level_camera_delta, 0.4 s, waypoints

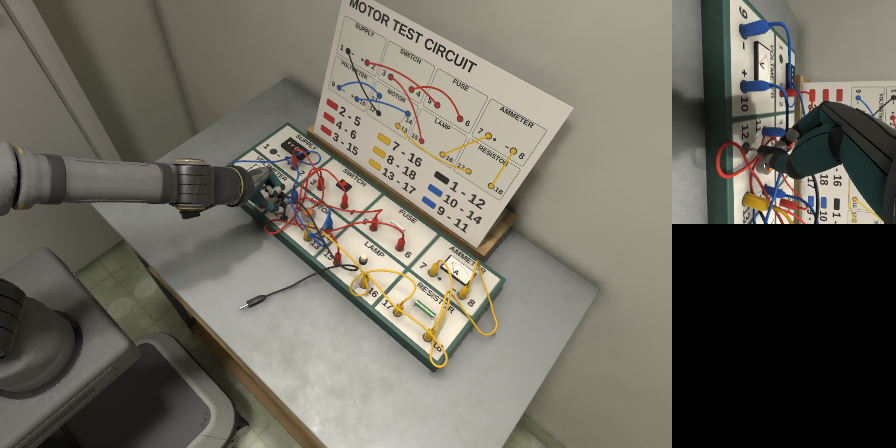R -73 664 464, 53 84 -11, 21 0 98, 1, tips 14 30 104, 13 50 105, 5 38 52. Base. Camera 744, 4 84 54, 100 -4 0

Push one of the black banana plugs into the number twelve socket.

R501500500500500499499t500508497i501492498m500500500 B500500500
